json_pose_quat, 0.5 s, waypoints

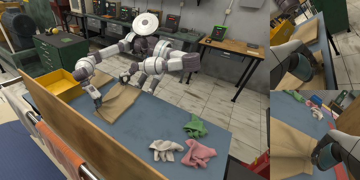R 908 102 85, 1 3 -100, 10 99 3, 0, tips 23 53 151, 30 70 154, 6 66 152. L 495 25 25, 0 0 -100, -35 94 0, 0, tips 22 -54 149, 29 -72 153, 6 -69 151. Base. Camera 1371 751 825, -65 -45 -61, -60 80 5
{"right": {"position": [0.908, 0.102, 0.085], "rotation": [0.003, 0.051, 0.999, 0.015], "gripper": 0.000, "thumb": [0.023, 0.053, 0.151], "index": [0.030, 0.070, 0.154], "middle": [0.006, 0.066, 0.152]}, "left": {"position": [0.495, 0.025, 0.025], "rotation": [0.002, 0.175, -0.985, -0.001], "gripper": 0.000, "thumb": [0.022, -0.054, 0.149], "index": [0.029, -0.072, 0.153], "middle": [0.006, -0.069, 0.151]}, "base": [0.000, 0.000, 0.000]}

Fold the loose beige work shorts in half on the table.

{"right": {"thumb": [0.025, 0.073, 0.142], "index": [0.029, 0.053, 0.147], "middle": [0.007, 0.061, 0.150]}, "left": {"position": [0.497, 0.021, 0.024], "rotation": [0.003, 0.176, -0.984, -0.001], "thumb": [0.024, -0.070, 0.143], "index": [0.029, -0.057, 0.148], "middle": [0.006, -0.065, 0.150]}}
